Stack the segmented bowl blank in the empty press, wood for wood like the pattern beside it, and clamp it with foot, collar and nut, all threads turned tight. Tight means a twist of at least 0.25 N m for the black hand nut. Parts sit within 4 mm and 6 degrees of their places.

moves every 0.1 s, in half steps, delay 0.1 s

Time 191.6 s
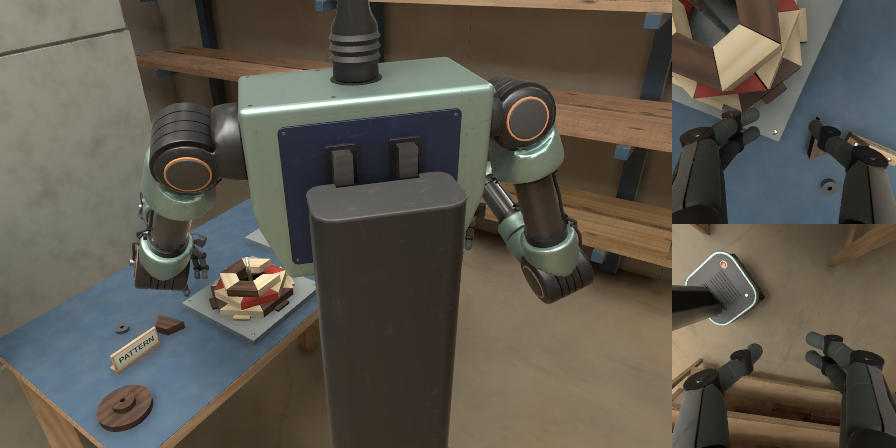C530 R565673510499600500537500593047t500467646i512532647m488532647e590638438 L392695516517598494468500405055t500536645i512465646m488465646e408630445

L427532445500516500500
L439526455501510501500
L456518469501506501500
L477510480
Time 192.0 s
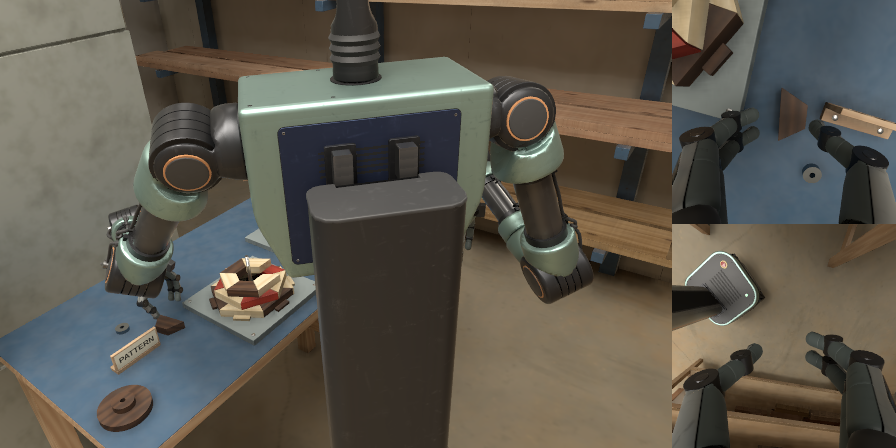C530 R565673510500600500537500593047t500467646i512532647m488532647e590638438 L378701506516598493459500409055t500537645i512465646m488465646e401627440

L492504491
L499500496
hold
hold
hold
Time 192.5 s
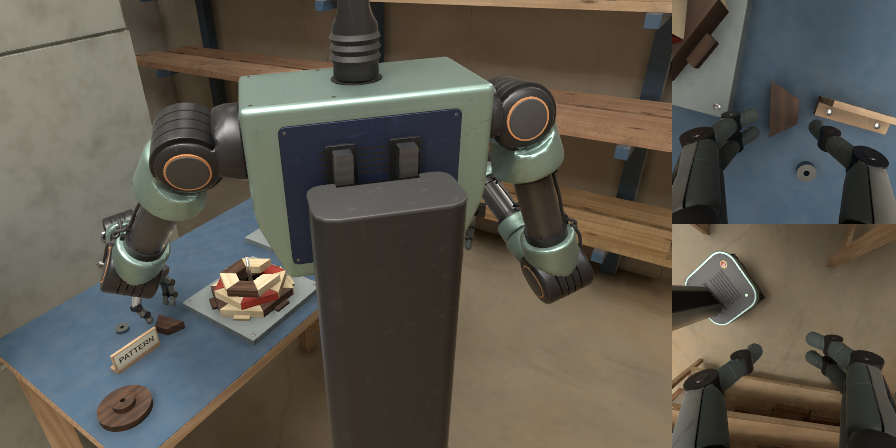C530 R565673510500600500537500593047t500467646i512532647m488532647e590638438 L377702505516598493459500409055t500537645i512465646m488465646e401627439

L501510499500502500500
L501526499
L503538497500502500500
L503542497t500496500i500504500m500504500
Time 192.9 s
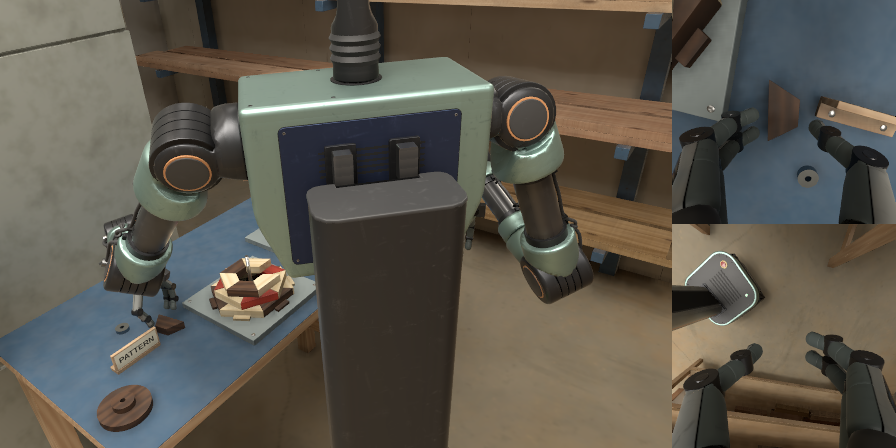C530 R565673510500600500537500593047t500467646i512532647m488532647e590638438 L377707505516598492458500409055t500537645i512465646m488465646e402627442

L501534499t500489500i500511500m500511500
L501520499t500496500i500502500m500503500
Lt500498500i500502500m500502500
L500500497t500499500i500501500m500501500
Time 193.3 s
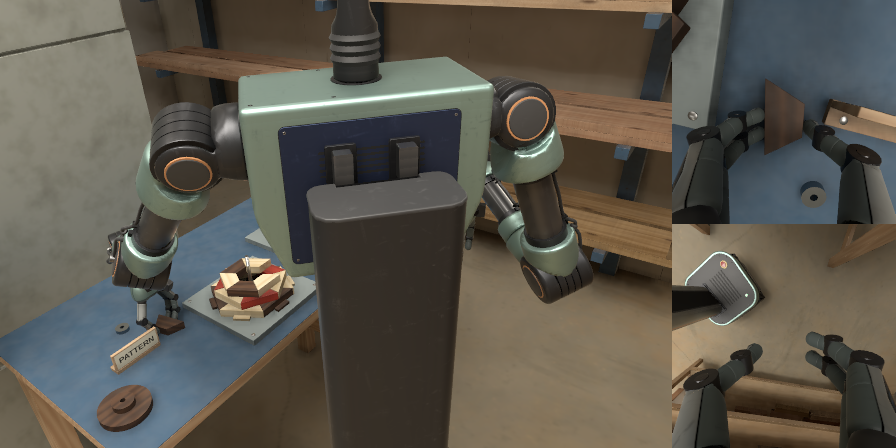C530 R565673510500600500537500593047t500467646i512532647m488532647e590638438 L377713505516598493458500409044t500531646i512470647m488470647e404627445

L500498497t500495499i500504499m500504499
Lt500497500i500503500m500503500
Li500501500m500501500
Lt500496499i500503500m500503500
L501494499t500493498i500505499m500505499
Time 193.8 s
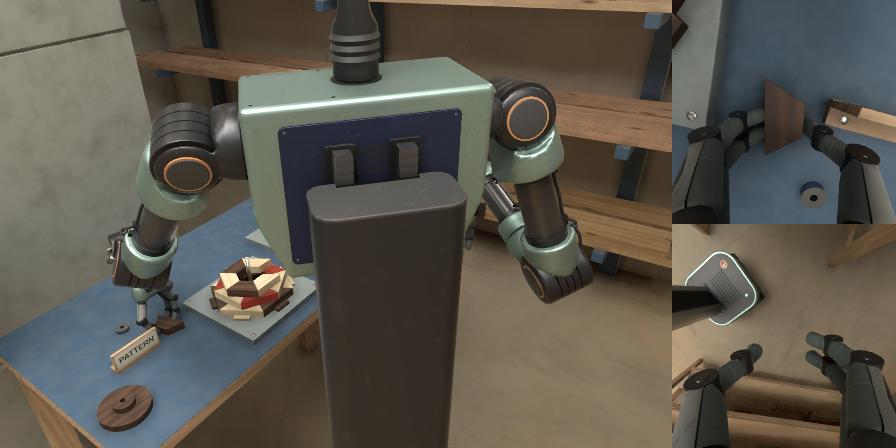C530 R565673510500600500537500593047t500467646i512532647m488532647e590638438 L377713505516598493458500409039t500528646i512472646m488472646e404627445

L501482499t500492498i500506499m500506499
L504464502t500492498i500507499m500507499
L522442515500504500500t500492498
L545426532500510500500
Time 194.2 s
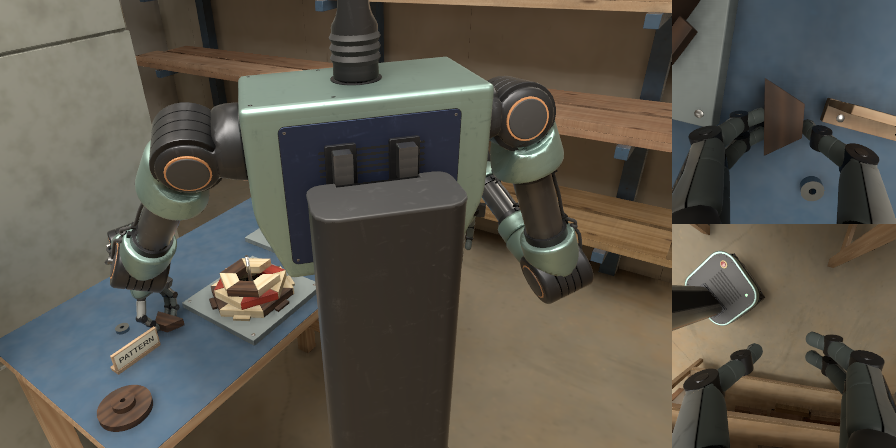C530 R565673510500600500537500593047t500467646i512532647m488532647e590638438 L377708506516598492458500409036t500526645i512473646m488474646e403628442

L562426555500516500500
L572434575500522500500
L574446586499530501500
L576454591500534500500
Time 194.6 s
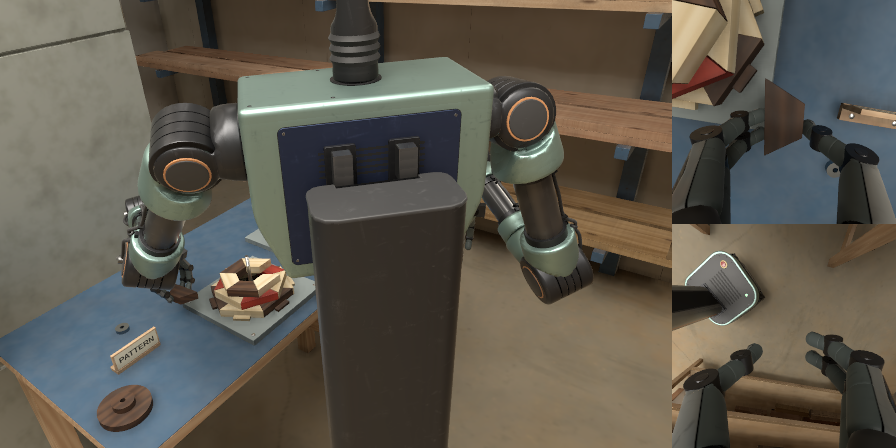C530 R565673510500600500537500593047t500467646i512532647m488532647e590638438 L391693519514599490445500416036t500526645i512473647m488474647e412627453

L580460592500536500500
L584466588500536500500
L594476575500536500500
L604486557500536500500
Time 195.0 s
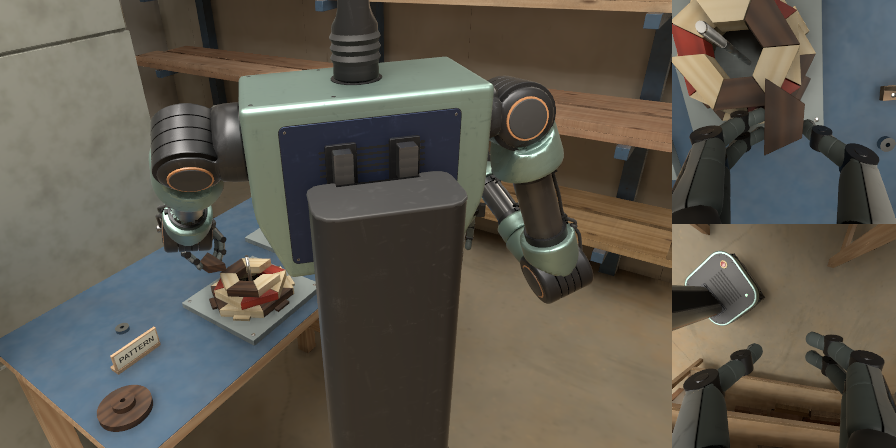C530 R565673510500600500537500593047t500467646i512532647m488532647e590638438 L409685540511598486425499434036t500526645i512473647m488474647e425618473

L613500528500534500500
L616512501503530500500
L603522480503524500500
L578522473500516500500
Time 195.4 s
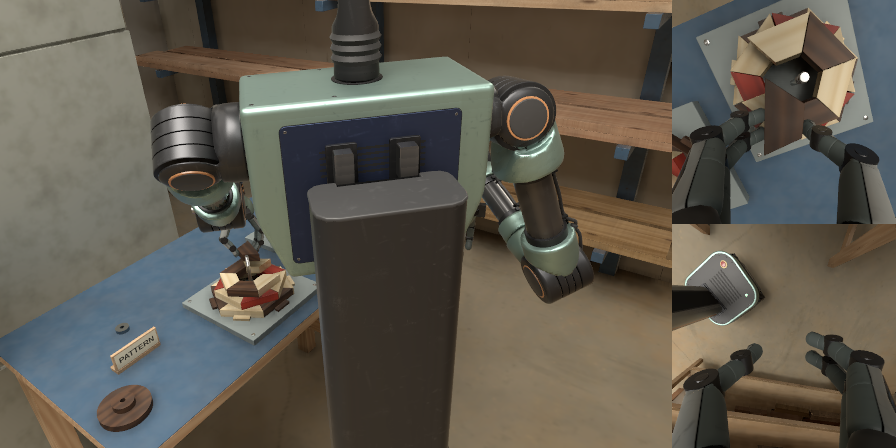C530 R566673510500600500537500593047t500467646i512532647m488532647e590638438 L434687545507599484411499455036t500526645i512473647m488474647e440620474

L554520476499510499500
L531514483
L510506491500502500500
L502502496
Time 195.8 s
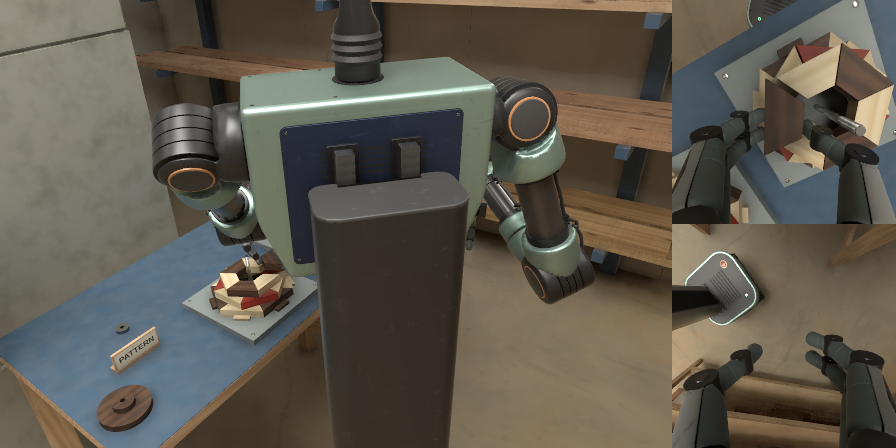C530 R566673510499600500537500593047t500467646i512532647m488532647e590638438 L444691540506598484408499461036t500526645i512473647m488474647e446623471

hold
hold
hold
hold
L496506496501500499500
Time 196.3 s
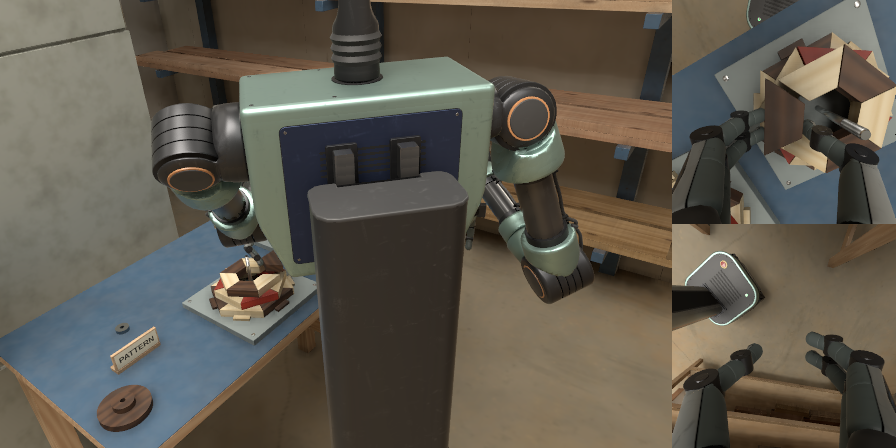C530 R565673510499600500537500593047t500467646i512532647m488532647e590638438 L444691540506598483408499461036t500526645i512473647m488474647e446623471

L493514495
L492518494
L492518494
L492516494
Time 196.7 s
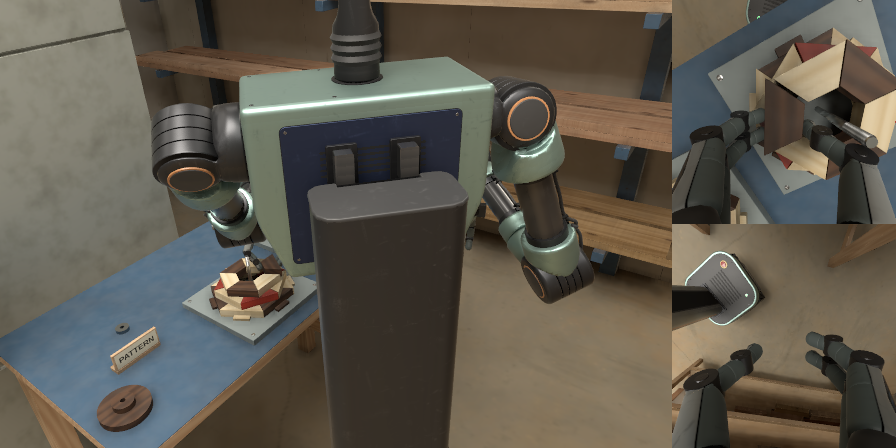C530 R565673510499600500537500593047t500467646i512532647m488532647e590638438 L443695540507598484408500461036t500526645i512473647m488474647e445623471

L492512494
L495506497
L497504497
hold
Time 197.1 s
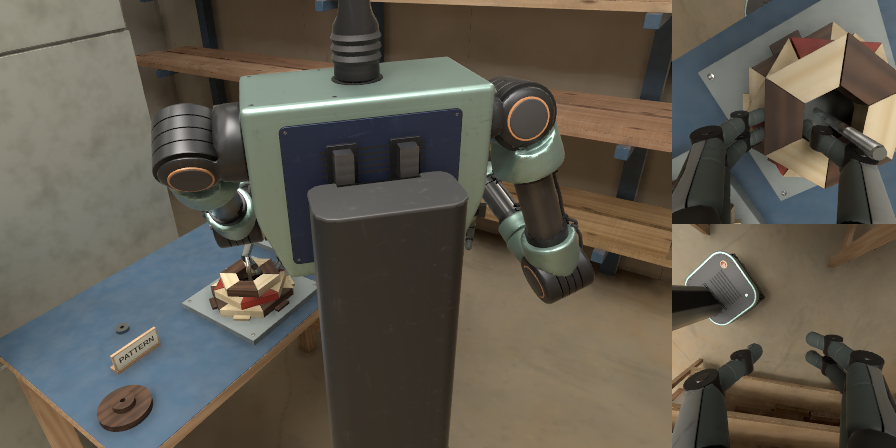C530 R565673510499600500537500593047t500467646i512532647m488532647e590638438 L442697540507598484408500461036t500526645i512473647m488474647e444623471

hold
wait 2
Lt500494499i500505499m500505499
Lt500498500i500502500m500502500
Lt500501500i500499500m500499500
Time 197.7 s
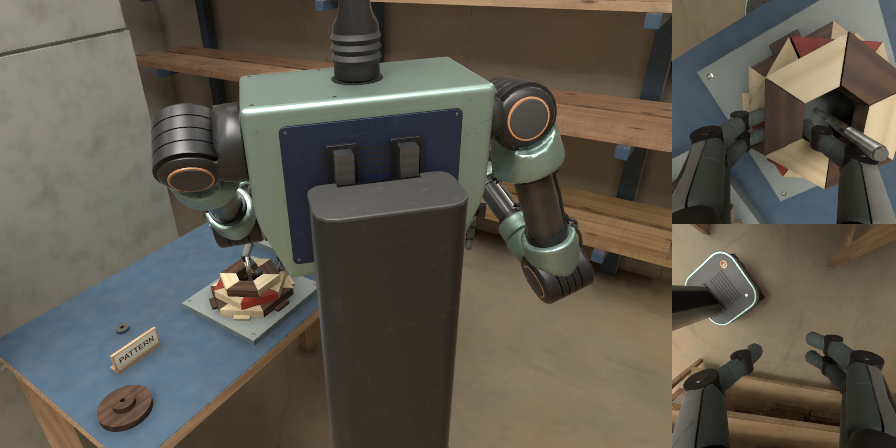C530 R565673510499600500537500593047t500467646i512532647m488532647e590638438 L442697539507598484408500461036t500527645i512473647m488474647e444623471

L500494497t500502500i500498500m500498500
L499478496t500503500i500496500m500496500
L499456499t500504500i500496500m500496500
L499430499
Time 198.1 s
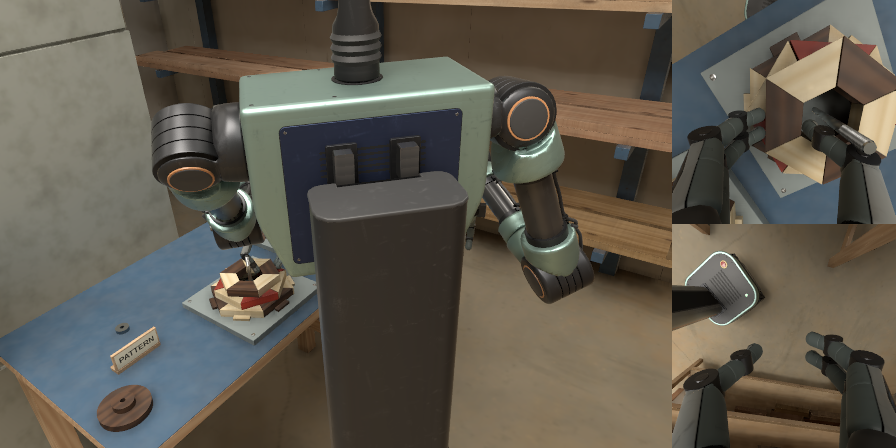C530 R565673510499600500537500593047t500467646i512532647m488532647e590638438 L442693539507598484408500461043t500530645i512470647m488470647e444624470

L500414497499500499500m500498500
L500426497
L499454499t500501500
L499478499
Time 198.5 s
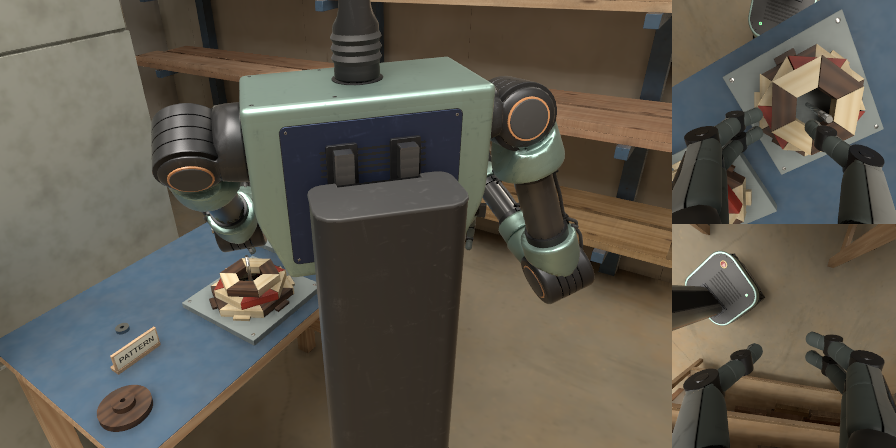C530 R566673510499600500537500593047t500467646i512532647m488532647e590638438 L442678539507598484408500461046t500532645i512469647m488468647e445624470

hold
hold
B500499501
B502493508
B506482521
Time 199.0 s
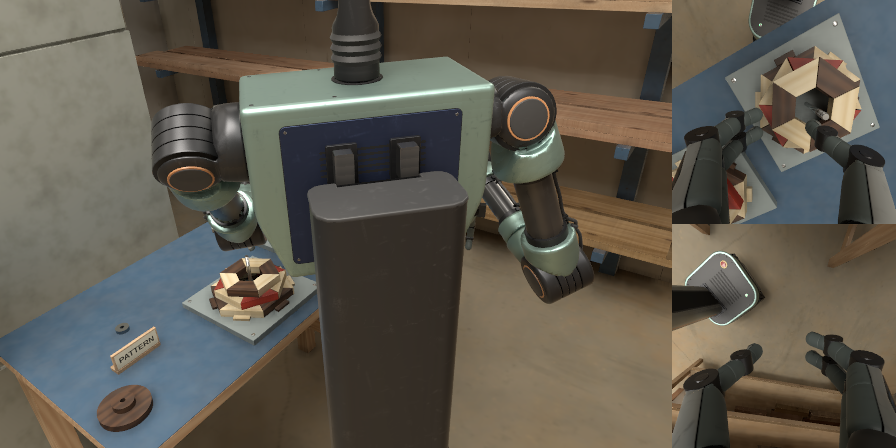C530 R565673510500600500536500593047t500467646i512532647m488532647e591638439 L441677539508598483408500461047t500533645i512469647m488468647e445624470

B510468536
B514457549
B518449557
B520444564
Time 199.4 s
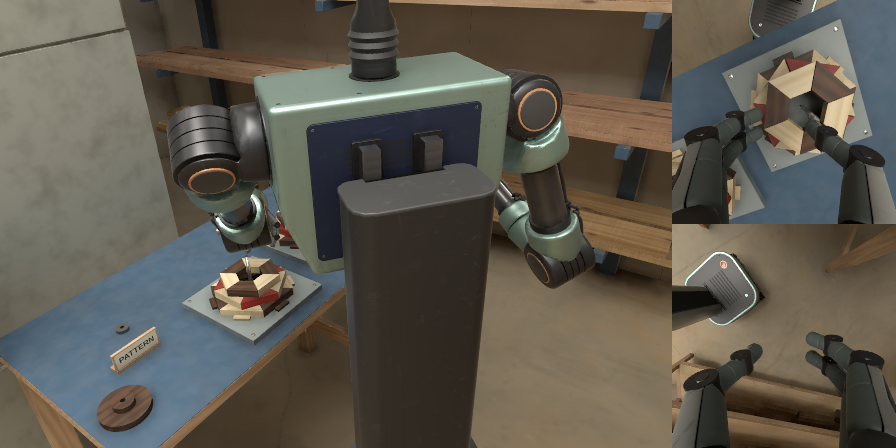C530 R566672524500600500525500597047t500467646i512532647m488532647e602638460 L440677538510598485413501450047t500533645i512469647m488468647e454624470

B521443566
B520445564
B518450558
B515458550
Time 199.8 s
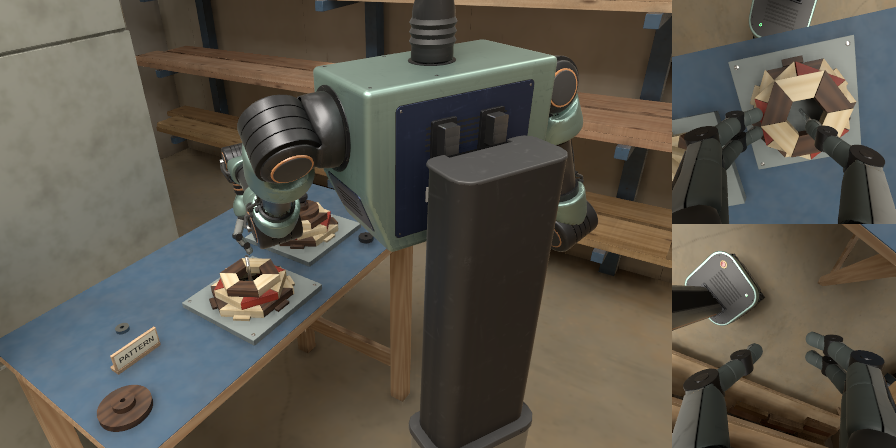C530 R566673548499600500505500600047t500467646i512532647m488532647e612638491 L439677537512598486425500434047t500533645i512469647m488468647e465624472

B512467540
B506480524
B502492509
L496496490
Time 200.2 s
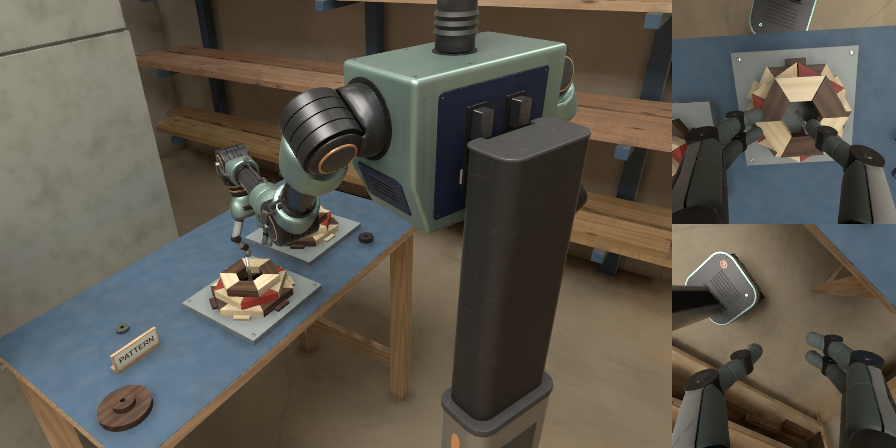C530 R563673561499600500495500600047t500467646i512532647m488532647e615638504 L438678536513598488432500427047t500533645i512469647m488468647e469624473

hold
hold
hold
hold
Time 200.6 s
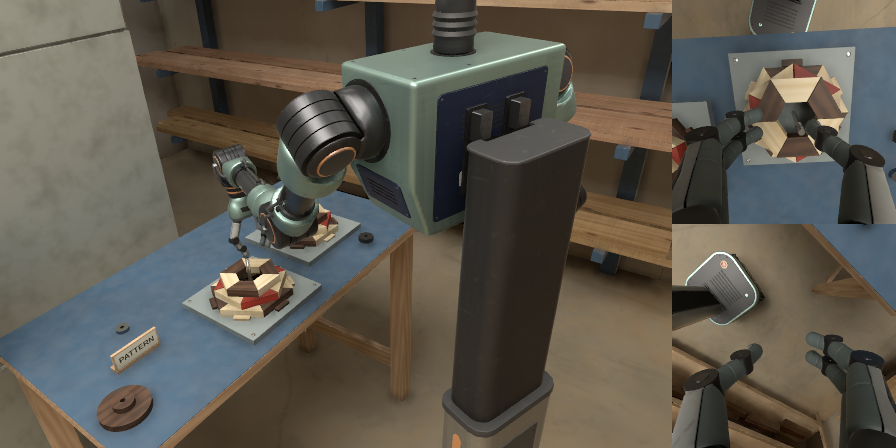C530 R562672559500600500495500600047t500467646i512532647m488532647e615638504 L437677534514598488432501427047t500533645i512469647m488468647e469624473

hold
hold
hold
hold
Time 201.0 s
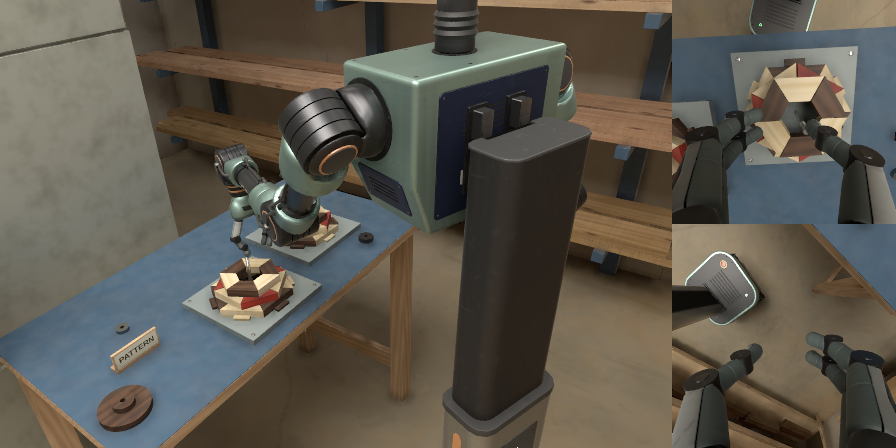C530 R563673560499600500495500600047t500467646i512532647m488532647e615638504 L438677536513598488432500427047t500533645i512469647m488468647e469624473

L494502478t500504500i500496500m500496500
L491506457t500508500i500492500m500493500
L480512424500498500500t500507500i500493500m500493500
L468518398501496501500
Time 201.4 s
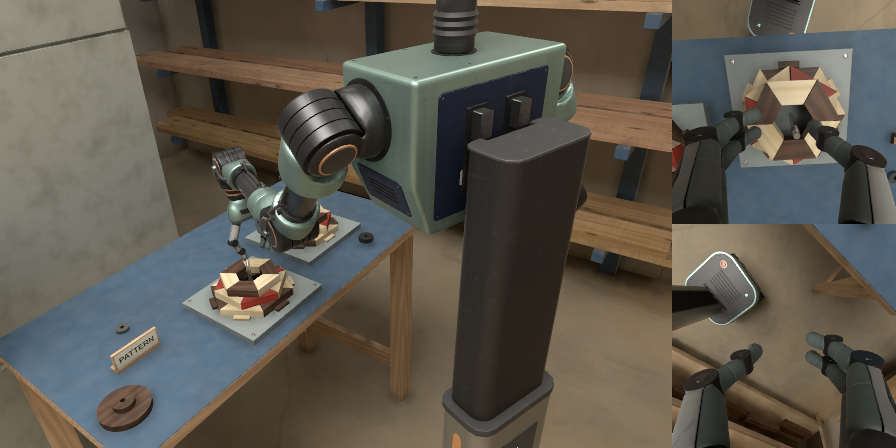C530 R563673560499600500495500600047t500467646i512532647m488532647e615638504 L436678529514598488432500427056t500537645i512464647m488464647e469629466

L456522384503494503500
L447524381503490503500
L440524385503488503500
L434524390504486504500
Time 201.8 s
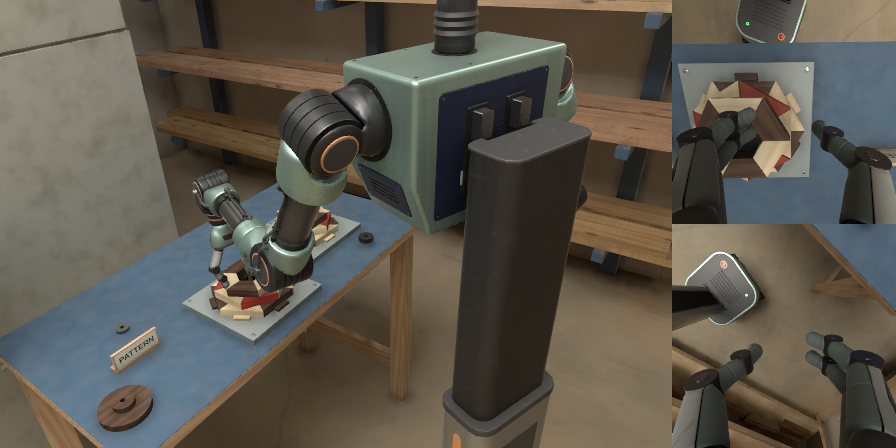C530 R563673559499600500495500600047t500467646i512532647m488532647e615638504 L426684504512599491437500423062t500540645i512461647m488461647e462636442

L431524393504484507500
L428524395504482507500
L425524395505482506500
L422522395505484506500
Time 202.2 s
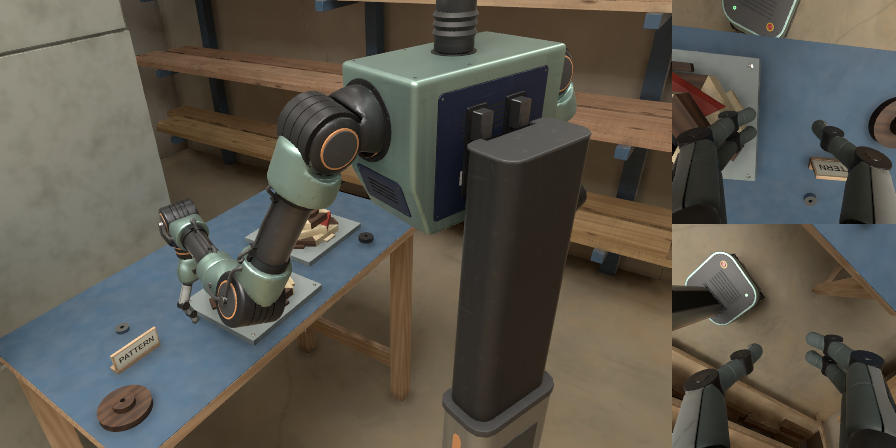C530 R562673559499600500495500600047t500467646i512532647m488532647e615638504 L409689481508600495447500415062t500540645i512461647m488461647e450632417

L421522399504484507500
L419522403503484506500
L419520403503484506500
L420518405501486507500
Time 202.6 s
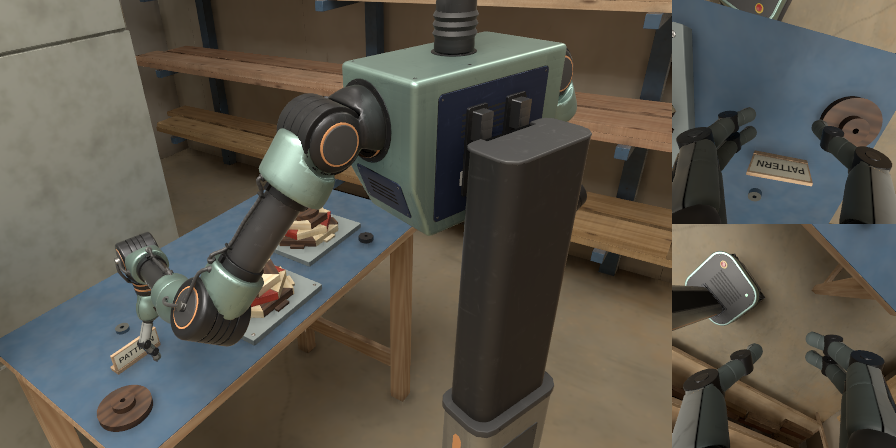C530 R562673559499600500495500600047t500467646i512532647m488532647e615638504 L391695460504600499458501409062t500540645i512461647m488461647e440621401

L430516415501490507500
L440512427503492506500
L459508448
L478504469500498503500
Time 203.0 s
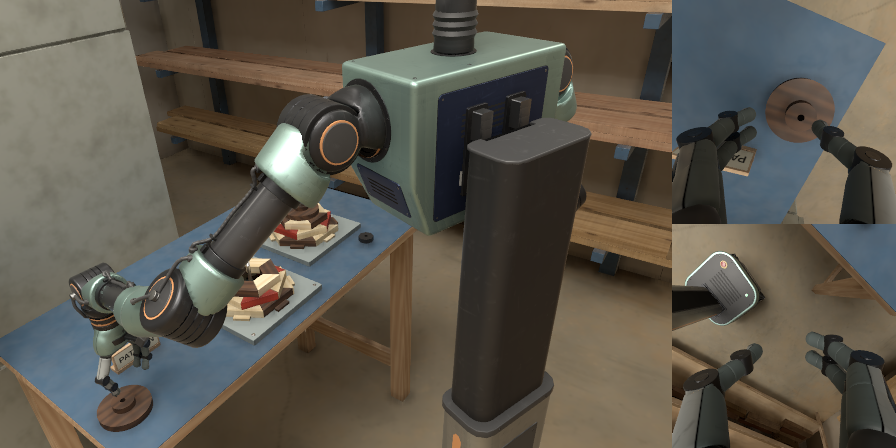C530 R562673559500600500495500600047t500467646i512532647m488532647e615638504 L376698442501600501465501406062t500540645i512461647m488461647e436615396

L492500485
hold
hold
L503498500500500500500
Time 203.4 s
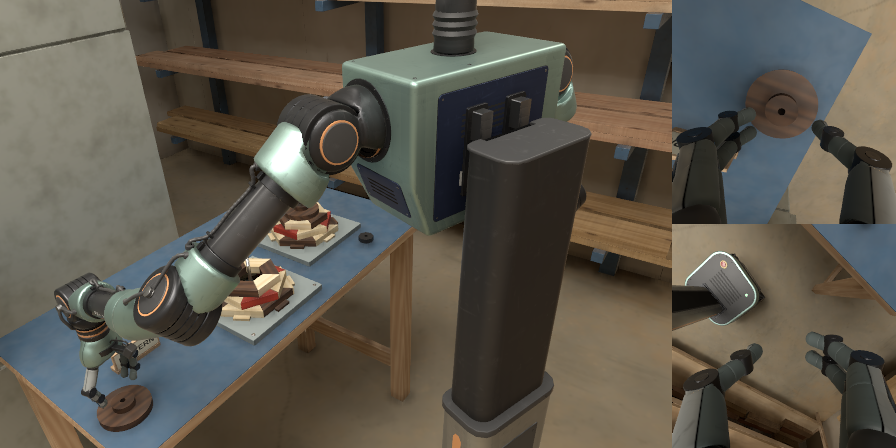C530 R562673559500600500495500600047t500467646i512532647m488532647e615638504 L374699440500600500465500406062t500540645i512461647m488461647e436615396

hold
hold
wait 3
L504496502
hold
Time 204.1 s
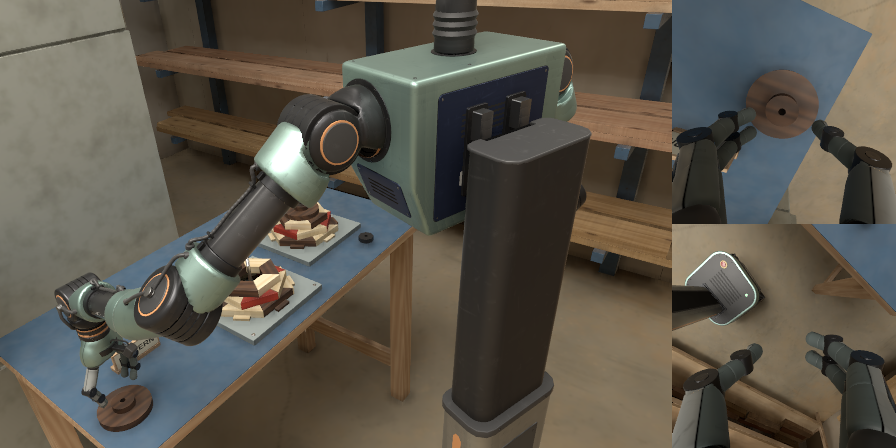C530 R562673559500600500495500600047t500467646i512532647m488532647e615638504 L374699440500600500465500406062t500540645i512461647m488461647e436615396

hold
hold
L503512500
L504526502
L504536502
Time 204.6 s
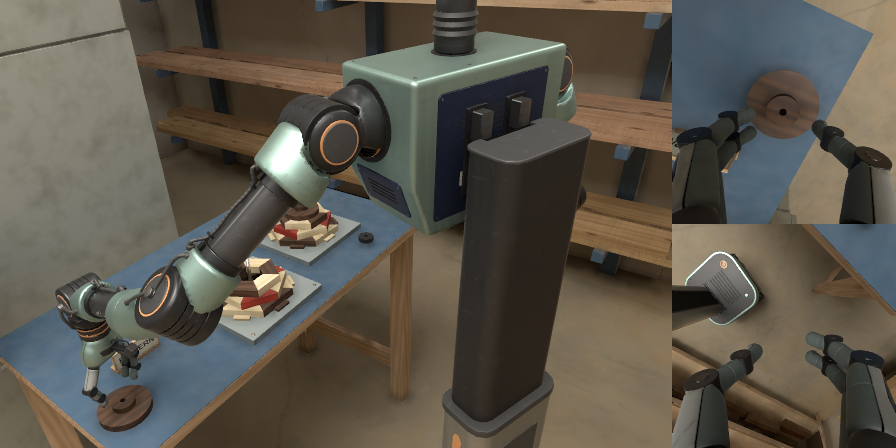C530 R562673559500600500495500600047t500467646i512532647m488532647e615638504 L374701440500600500465500406062t500540645i512461647m488461647e437617398

L504540502t500496500i500504500m500504500
L504534499t500488500i500511500m500512500
L503520500499500501500t500496500i500503500m500503500
L503508497t500498500i500502500m500502500
